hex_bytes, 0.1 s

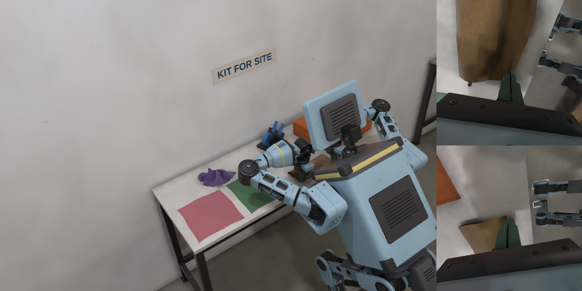R 472 1194 1461, 0 100 -1, 53 -1 -85, 2. L 282 1195 1351, -1 100 0, 51 1 -86, 1. Base. Camera 1213, -7 56 82, 99 13 0

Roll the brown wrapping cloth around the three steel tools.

7F980C8017F581A800DBC7FB80D801800800800DCA800800800
